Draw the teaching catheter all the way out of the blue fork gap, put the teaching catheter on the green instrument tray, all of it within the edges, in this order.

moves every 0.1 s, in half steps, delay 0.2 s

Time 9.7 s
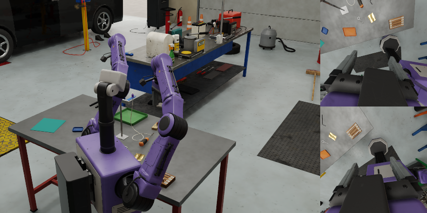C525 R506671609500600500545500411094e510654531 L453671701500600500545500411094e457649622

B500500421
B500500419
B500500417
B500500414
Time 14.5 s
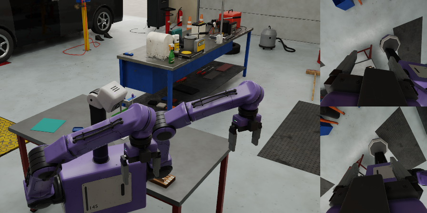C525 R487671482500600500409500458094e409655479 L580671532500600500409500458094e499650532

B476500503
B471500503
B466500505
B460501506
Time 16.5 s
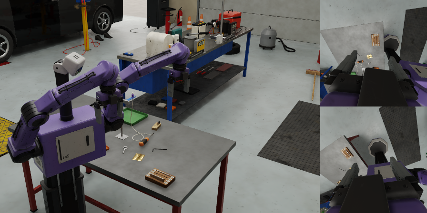C525 R444671594500600500423500436094e371655576 L520671667500600500423500436094e444649650

B426499525
B428499525
B430498525
B432498525
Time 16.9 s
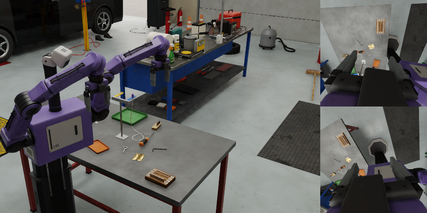C525 R427671623500600500428500430094e355655599 L497671702500600500428500430094e422649679

L501500498 B435499522
B438499520
B442499520
B446499519
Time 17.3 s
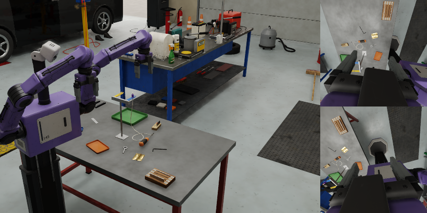C525 R409671648500600500433500425094e340655618 L474671731500600500433500426094e402649702

R501500496 L501500496 B451499517
B455499516
B460499514
B465499511
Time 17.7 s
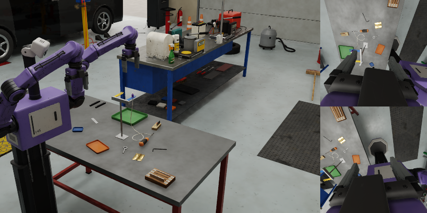C525 R395671666500600500438500422094e328655632 L455671754500600500438500422094e385649720

B470500509
B475500507
B481500507
B487500506
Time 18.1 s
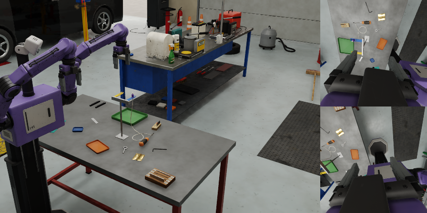C525 R385671677500600500440500420094e321655639 L443671766500600500440500420094e376649728

L505502498 B492500503
R503502497
hold
hold
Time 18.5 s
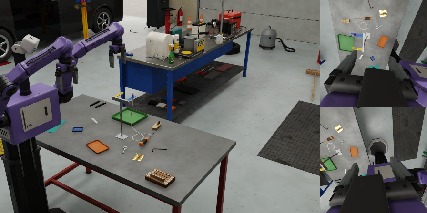C525 R381671682500600500441500419094e317655643 L437671771500600500441500419094e371650733

hold
hold
hold
L503504503498492499466
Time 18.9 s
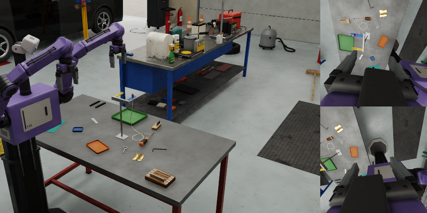C525 R381671681500600500441500419094e317655643 L438671771500600500441500419094e371650733

L507510503499484497500
L516518504498472495500
L519522505497462492500
L522526509495456492500
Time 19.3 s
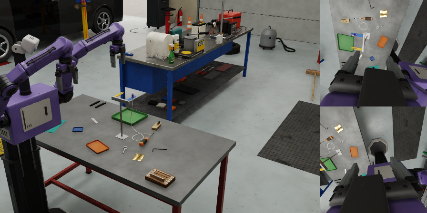C525 R381671681500600500441500419094e317655643 L438672771501600499446500416059e371650733

L522528511495454490500e517512485
L524528511497454490500e518516481
L524528511499454491500e517516479
L524526509499454491500e516514481
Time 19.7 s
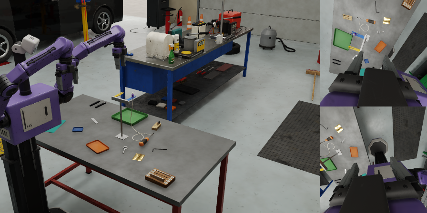C525 R381671681500600500441500419094e317655643 L442676773506600498469500405060e374652730

L522526511499454491500e514516480
L522526511500454489500
L521528512502454490500
L523526513502454490500
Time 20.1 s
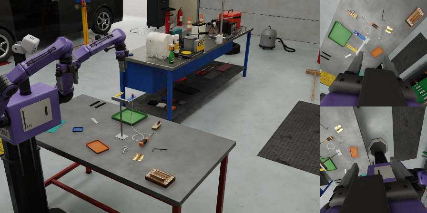C525 R381671681500600500441500419094e317655643 L446680774511599499493500400060e376654728

L521528512502454490500
L521528512502454490500
L520528514504456491500e518526475
L520526514505456491500e522528476
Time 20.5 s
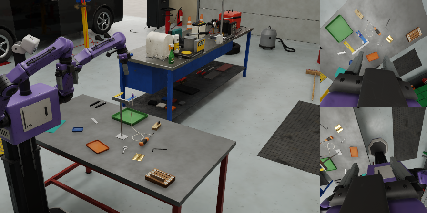C525 R381671681500600500441500419094e317655643 L450686777517598504524500403060e379657724

L520526514505454491500e522530476
L518528514505454491500e519528478
L518528515505454491500e519528479
L516528515505454491500e519528479
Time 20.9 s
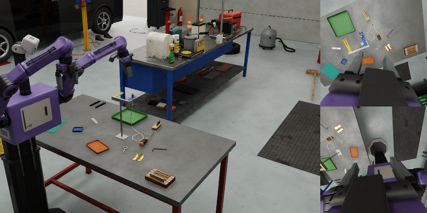C525 R381671681500600500441500419094e317655643 L454691779520597512549500413060e382662720

L516526515507454492500e520530482
L516526515507454492500e522530483
L516528515508454495500e523532485
L515528517508454495500e524532488
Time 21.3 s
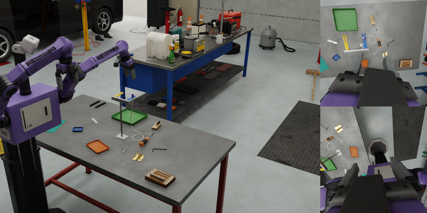C525 R381671681500600500441500419094e317655643 L457695782521596521571500430060e386667716

L513528516508456495500e524532488
L511528515508456495500
L511528515508454495500
L511528515510454497500
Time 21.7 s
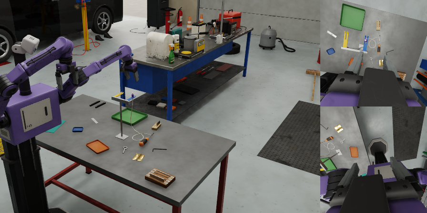C525 R381671681500600500441500419094e317655643 L459700784517594530587500451060e390672714

L511528515510454497500
L509528516511454498500e530534501
L507528516510454497500e531534503
L505528515511456500500
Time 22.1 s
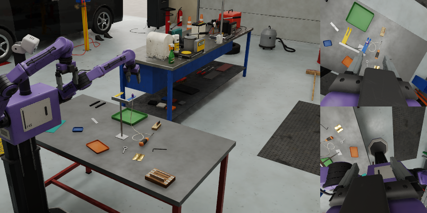C525 R381671681500600500441500419094e317655643 L461705787509592539597500477060e394677714

L505528515509456499500
L505530515510454502500
L503528514510454502500
L501530513510454502500
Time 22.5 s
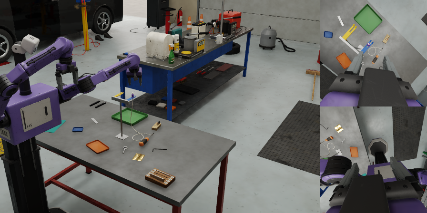C525 R381671681500600500441500419094e317655643 L462710790498589545600500504060e399682716

L499530514510454502500e530524522
L499530514509454504500e530524527
L497530514509454504500e531524529
L494530515509456504500
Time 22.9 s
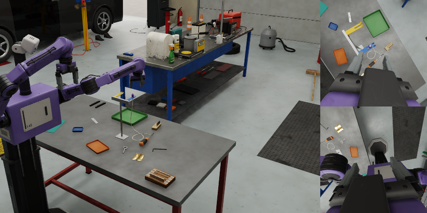C525 R381671681500600500441500419094e317655643 L463715792486587548596500529060e403685719

L490530513507456505500
L489526511507462505500
L490520509505470504500
L492512505
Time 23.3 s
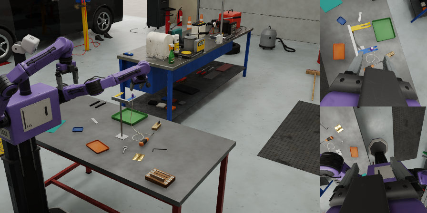C525 R381671681500600500441500419094e317655643 L462721794469583546583500556060e409688725

hold
L497500501500498500500
hold
L500500500
